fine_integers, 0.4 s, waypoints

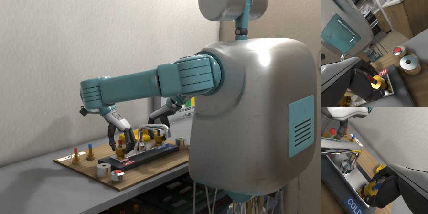R 440 -62 73, -1 1 -100, 99 15 -1, 36, tips 15 21 124, 24 72 125, 6 72 125. L 444 141 73, 0 -1 -100, 96 28 0, 37, tips 15 -20 124, 24 -72 125, 7 -72 126. Base. Camera -545 1053 546, 64 -73 -23, -75 -66 0
43981,-6247,7322,-20458,-23711,-16,3592,1531,2109,12412,2408,7216,12513,612,7187,12529,44394,14067,7310,18868,25059,-152,3672,1497,-2036,12418,2394,-7201,12538,667,-7216,12552,0,0,0

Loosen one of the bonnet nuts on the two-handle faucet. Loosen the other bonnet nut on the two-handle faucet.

43976,-6213,7263,-25505,-18310,27,1817,1536,2849,12337,2312,6787,12517,613,6770,12454,44461,14053,7342,24247,20019,-53,1744,1630,-3058,12239,2300,-6660,12450,646,-6628,12358,7,32,-8
